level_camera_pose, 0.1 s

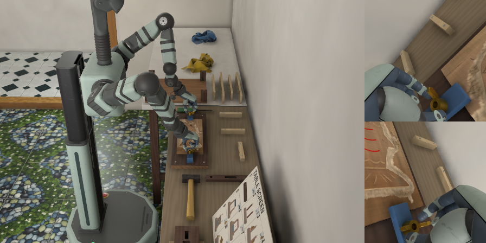R 35 1140 1530, 0 100 0, 88 0 47, 12, tips 13 22 104, 13 56 106, 5 37 62, -8 34 55. L 42 1142 1861, -1 100 -1, -100 -1 -8, 12, tips 14 -22 105, 12 -57 106, 5 -37 62, -9 -33 56. Base. Camera 1217, 0 54 84, 100 0 0
R509785633500600500588500547012t500500500i500500500m500500500r500500500 L510785715499600499400499492012t500500500i500500500m500500500r500500500 B500500500

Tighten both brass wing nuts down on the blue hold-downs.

R509785633499600500591500541012t500500501 L511785715500600499403500525012t498500500i500501499
